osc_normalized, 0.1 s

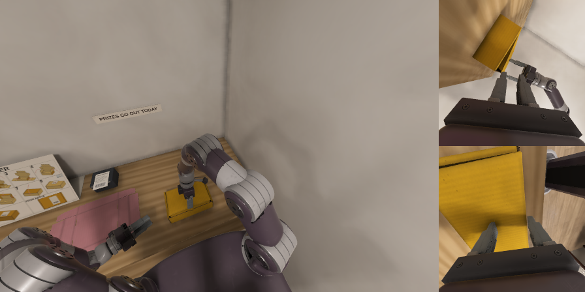R 396 6 109, -19 13 -97, -98 -4 19, 65. L 354 205 129, 44 -88 -18, 38 0 93, 24. Base. Camera 20 -27 859, 66 -25 -71, -35 -94 0

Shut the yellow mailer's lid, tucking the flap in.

[-0.002, 0.002, -0.022, 0.001, -0.028, -0.006, -0.38, 0.000, 0.000, 0.000, 0.000, 0.000, 0.000, 0.48, 0.000, 0.000, 0.000]
